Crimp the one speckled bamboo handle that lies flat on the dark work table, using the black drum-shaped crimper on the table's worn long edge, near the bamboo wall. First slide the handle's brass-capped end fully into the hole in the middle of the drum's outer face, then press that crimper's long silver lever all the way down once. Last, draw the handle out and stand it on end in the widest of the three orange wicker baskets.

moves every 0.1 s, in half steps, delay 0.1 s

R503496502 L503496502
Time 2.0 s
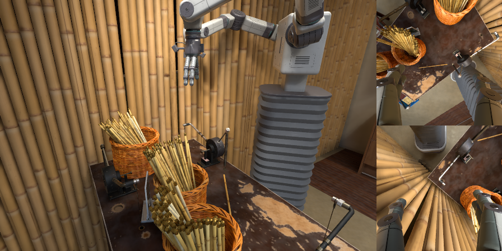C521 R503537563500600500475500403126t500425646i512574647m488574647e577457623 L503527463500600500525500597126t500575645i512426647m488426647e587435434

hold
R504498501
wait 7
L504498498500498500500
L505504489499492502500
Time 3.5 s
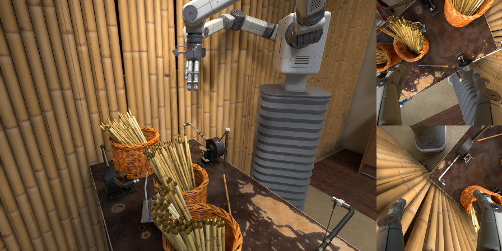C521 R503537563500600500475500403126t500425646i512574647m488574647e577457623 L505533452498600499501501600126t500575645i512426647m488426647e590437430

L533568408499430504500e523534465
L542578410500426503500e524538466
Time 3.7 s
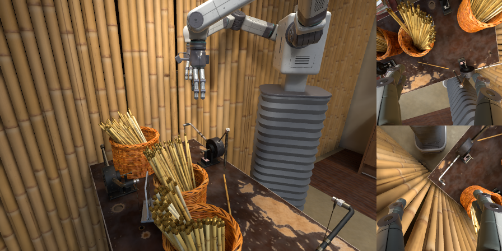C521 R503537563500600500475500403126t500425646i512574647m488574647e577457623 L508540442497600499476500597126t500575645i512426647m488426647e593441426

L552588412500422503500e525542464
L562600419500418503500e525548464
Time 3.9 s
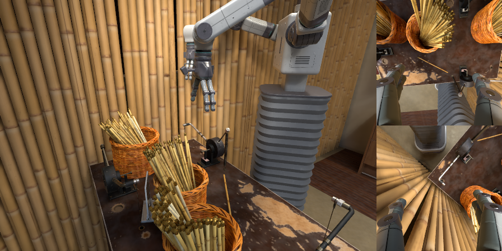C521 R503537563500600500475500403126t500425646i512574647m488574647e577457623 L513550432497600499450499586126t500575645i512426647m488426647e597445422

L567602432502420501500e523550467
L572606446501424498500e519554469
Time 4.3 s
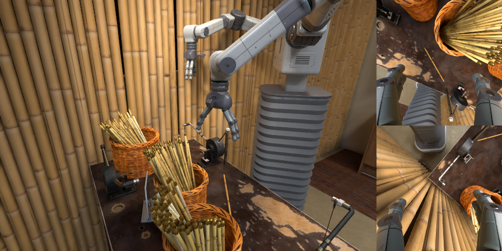C521 R503537563500600500475500403126t500425646i512574647m488574647e577457623 L527573420498600499411499546126t500575645i512426647m488426647e602455416

L565586485501444498500e510546483
L556572493501454498500e508542486
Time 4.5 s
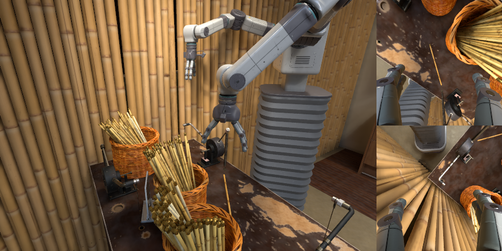C521 R503537563500600500475500403126t500425646i512574647m488574647e577457623 L535585418499600499403499522126t500575645i512426647m488426647e603459414

L544554500501464498500e505536489
L532536503501476498500e503526492
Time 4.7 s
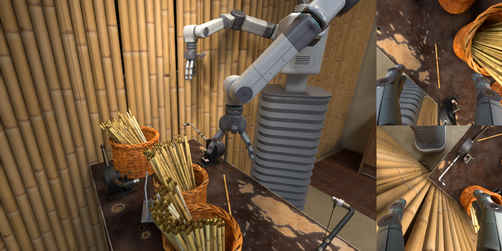C521 R503537563500600500475500403126t500425646i512574647m488574647e577457623 L538589418499600500401499513126t500575645i512426647m488426647e604462413

L520522502501486498500e501518496
Le500512497
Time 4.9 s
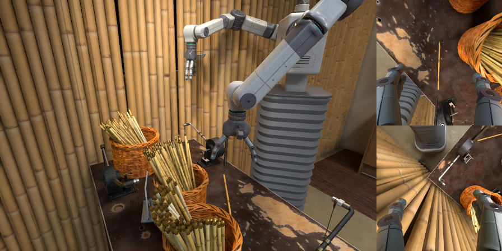C521 R503537563500600500475500403126t500425646i512574647m488574647e577457623 L540592418500600500400500507126t500575645i512426647m488426647e604464413

hold
hold
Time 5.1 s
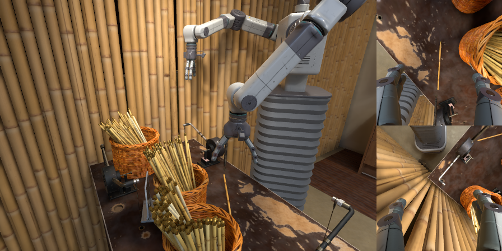C521 R503537563500600500475500403126t500425646i512574647m488574647e577457623 L540592418500600500400500507126t500575645i512426647m488426647e604464412

L503496502
L503498502t500497500i500503500m500503500
L503502502t500492500i500509500m500509500
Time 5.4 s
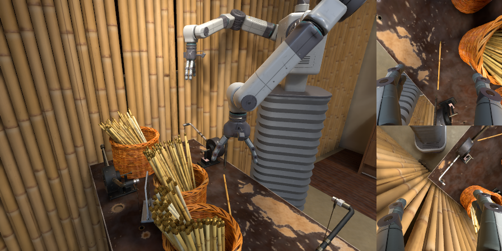C521 R503537563500600500475500403126t500425646i512574647m488574647e577457623 L540593418500600500400500507126t500573646i512428647m488428647e604464412

L503512502t500488500i500512500m500512500
L502526501t500489500i500511500m500511500
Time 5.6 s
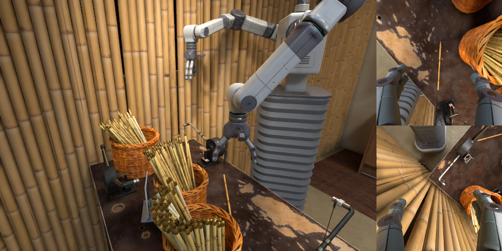C521 R503537563500600500475500403126t500425646i512574647m488574647e577457623 L540595418500600500400500507112t500565646i512437647m488437647e604465412

L503540500t500491500i500511500m500511500
L504556501t500494500i500511500m500511500
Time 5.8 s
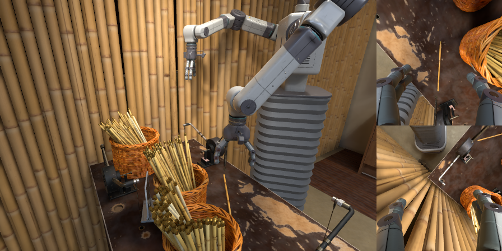C521 R503537563500600500475500403126t500425646i512574647m488574647e577457623 L540598418500600500400500507103t500561646i512441647m488441647e603469412

L503566502t500495500i500511500m500511500
L503572502t500494500i500511500m500511500
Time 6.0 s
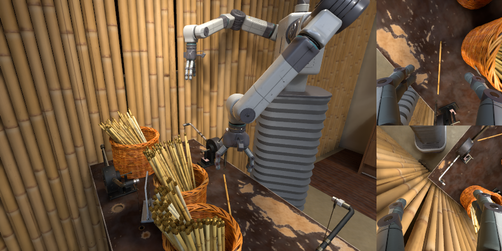C521 R503537563500600500475500403126t500425646i512574647m488574647e577457623 L541608418500600501400500507091t500557646i512449647m488449647e602476411

L503574502t500493500i500511496m500511496
L503574502t500492499i500511491m500511491
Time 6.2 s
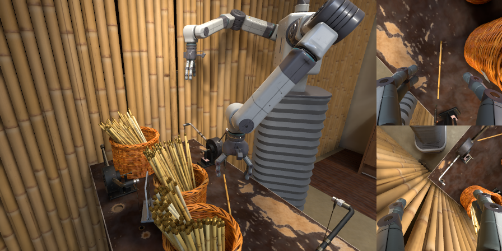C521 R503537563500600500475500403126t500425646i512574647m488574647e577457623 L541616418500600501400500507079t500553646i512457645m488457645e601483411

L503574502t500492500i500512486m500512486
L503574502t500491496i500512487m500512487
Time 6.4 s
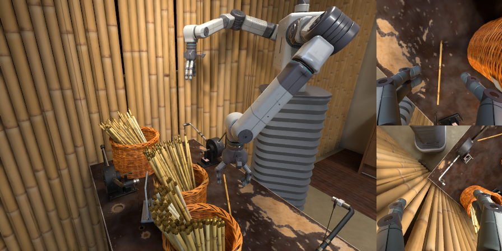C521 R503537563500600500475500403126t500425646i512574647m488574647e577457623 L541623418500600501400500507069t500549646i512463639m488463639e600491412

L504570501t500491493i500511492m500511492
L504560501t500491490i500510497m500510497
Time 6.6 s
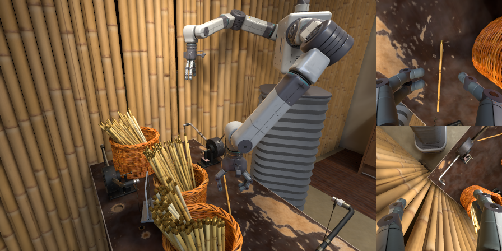C521 R503537563500600500475500403126t500425646i512574647m488574647e577457623 L541631418500600501400500507055t500543643i512470631m488470631e599498413

L503546502t500489487i500510499m500510499
L502530501t500489490i500505500m500505500
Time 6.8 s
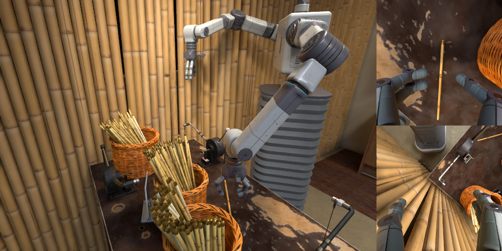C521 R503537563500600500475500403126t500425646i512574647m488574647e577457623 L541637418500600501400500507043t500536635i512476631m488476631e599504415

L502516501499498502500t500491494i500505500m500505500
L500506503t500494498i500504500m500504500
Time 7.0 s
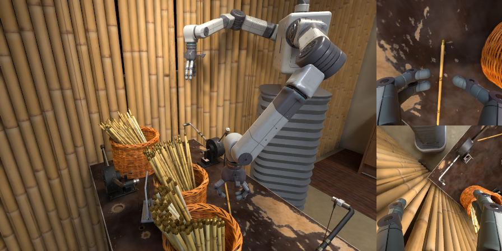C521 R503537563500600500475500403126t500425646i512574647m488574647e577457623 L541639418500600500400500507034t500530630i512479631m488479631e599506415

Lt500495500
L502496501t500494500
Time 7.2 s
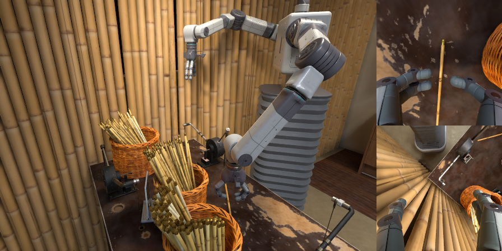C521 R503537563500600500475500403126t500425646i512574647m488574647e577457623 L541640418500600500400500506027t500526629i512481631m488481631e599506415

Lt500494500
Lt500495500
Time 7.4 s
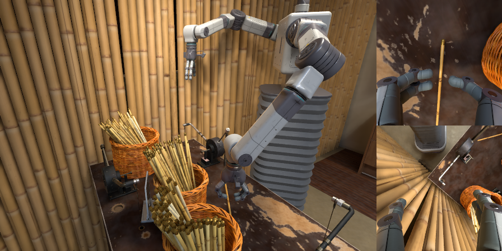C521 R503537563500600500475500403126t500425646i512574647m488574647e577457623 L541639418500600500400500506023t500522629i512482631m488482631e599506415

Lt500499500i500501500m500501500
Lt500497498i500504498m500504498
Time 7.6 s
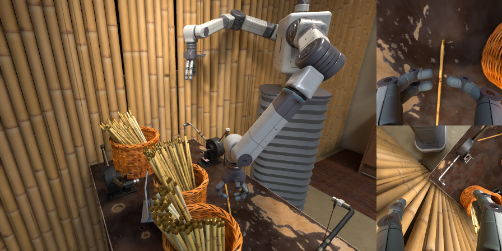C521 R503537563500600500475500403126t500425646i512574647m488574647e577457623 L541639418500600500400500506018t500519629i512484630m488484630e599506415

Lt500499500i500501500m500501500
Lt500496499i500503499m500503499
Lt500499501i500498501m500498501
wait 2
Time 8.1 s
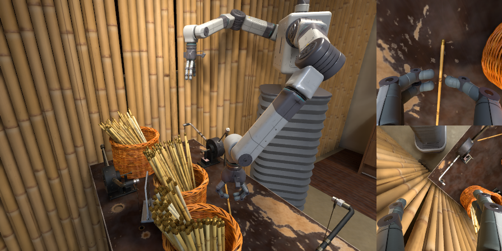C521 R503537563500600500475500403126t500425646i512574647m488574647e577457623 L541639418500600500400500506018t500518629i512483630m488483630e599506415

L503494502
L505492503
hold
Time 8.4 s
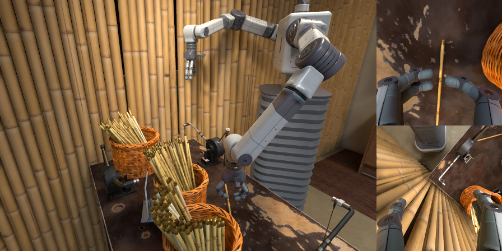C521 R503537563500600500475500403126t500425646i512574647m488574647e577457623 L541639418500600500400500506019t500519629i512482630m488482630e599506415

hold
hold
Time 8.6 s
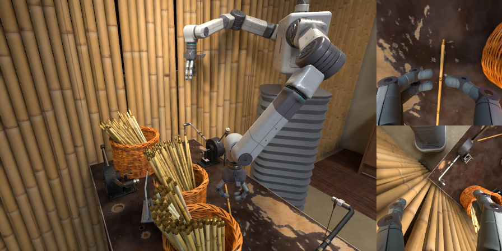C521 R503537563500600500475500403126t500425646i512574647m488574647e577457623 L541639418500600500400500506019t500519629i512482630m488482630e599506415

L502506501
L500518500
